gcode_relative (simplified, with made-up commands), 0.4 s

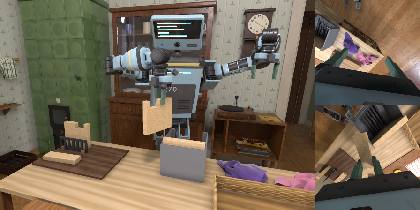R 525 -172 361, 0 1 -100, 79 62 0, 28. L 438 397 475, 0 0 -100, 0 100 0, 110. Base. Camera 1394 -277 543, -97 10 -22, 10 99 2

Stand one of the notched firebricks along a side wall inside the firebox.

T1 G91 G1 X-2.9 Y96.2 Z0.8 A-0.2 B-0.4 C14.0 S0.9
